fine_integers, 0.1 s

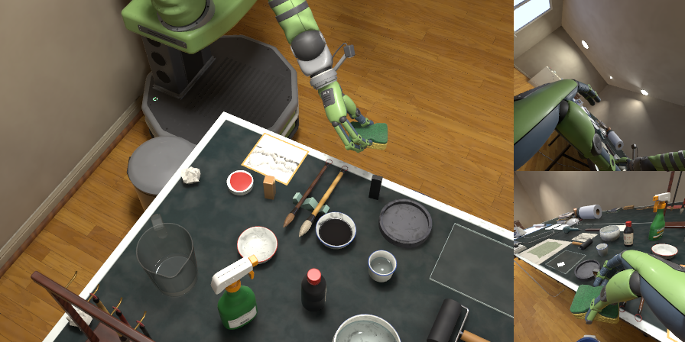R 766 -416 877, 64 20 -74, 30 -95 0, 48, tips 15 7 146, 23 70 144, 6 71 144. L 528 66 1044, 28 -96 4, -88 -27 -40, 118, tips 15 27 141, 23 -110 144, 6 -110 144. Camera 1051 -1277 2001, -34 47 -82, 86 51 -6
76604,-41576,87720,-28066,-4328,-10745,4834,1503,722,14586,2310,6963,14396,601,7149,14430,52758,6650,104443,12046,-13773,17297,11810,1510,2746,14094,2316,-11017,14383,613,-11026,14370

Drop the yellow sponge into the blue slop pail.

80355,-36414,84026,-27747,-5151,-10596,4462,1496,860,14591,2266,6791,14354,599,6913,14377,52762,6649,104444,12023,-13779,17302,11810,1510,2746,14094,2316,-11017,14383,613,-11026,14370
